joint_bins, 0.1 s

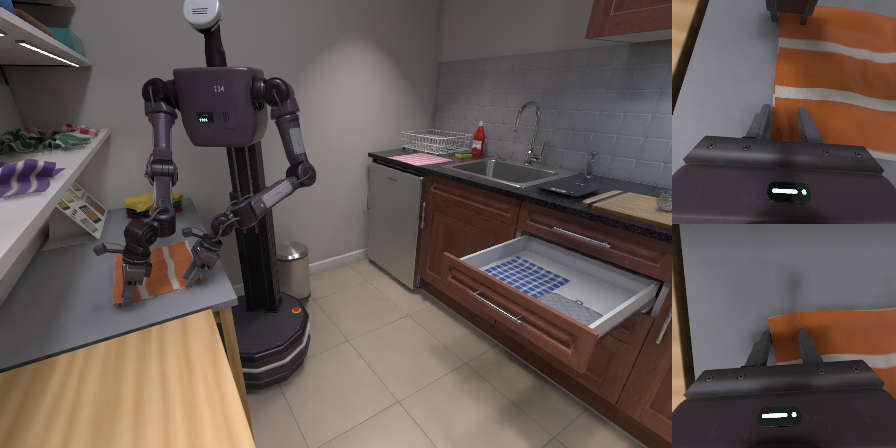R joints 27 -5 -32 51 44 -71 40, 578 -148 797, 21 -34 -92, -79 -62 5, 39. L joints 7 17 -36 83 -31 -33 20, 469 -14 797, 36 -52 -78, -79 -62 5, 39. Torso joints 840. Base. Camera 1304 555 1356, -92 -10 -39, -10 100 -2

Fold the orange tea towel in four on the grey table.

129 128 129 127 127 129 128 79 128 128 128 127 128 129 128 80 128 128 128 128
